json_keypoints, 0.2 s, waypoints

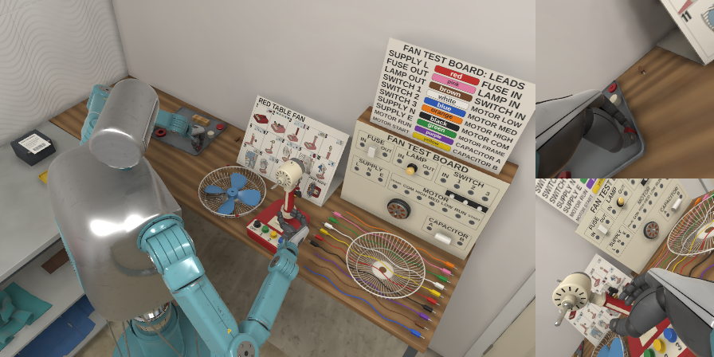R 479 -146 188, 20 98 0, 93 -19 -31, 37, tips 14 21 124, 21 73 125, 4 72 126. L 468 476 26, 0 0 -100, -87 -50 0, 2, tips 15 -34 124, 16 -57 125, 6 -44 70. Base. Camera -113 -853 1281, 41 57 -71, 83 -56 2
{"right": {"points": [455.5, -263.5, 188.3, 452.9, -140.6, 197.0, 505.6, -151.2, 179.5], "thumb": [14.5, 20.8, 124.3], "index": [21.3, 72.5, 125.4], "middle": [4.2, 72.4, 125.6]}, "left": {"points": [468.0, 475.7, 145.7, 458.8, 470.9, 25.6, 477.5, 481.6, 25.7], "thumb": [15.3, -33.7, 124.0], "index": [16.3, -56.9, 125.2], "middle": [6.4, -43.7, 69.7]}, "base": [0.0, 0.0, 0.000]}

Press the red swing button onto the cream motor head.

{"right": {"points": [455.5, -263.5, 188.3, 452.6, -140.5, 197.1, 505.8, -151.3, 179.4], "thumb": [14.9, 20.6, 125.0], "index": [21.3, 72.4, 125.4], "middle": [3.8, 72.3, 125.8]}, "left": {"points": [468.1, 475.5, 146.7, 459.5, 471.2, 26.6, 476.8, 481.1, 26.7], "thumb": [16.3, -44.7, 120.8], "index": [18.0, -46.0, 121.1], "middle": [6.4, -43.7, 67.2]}}
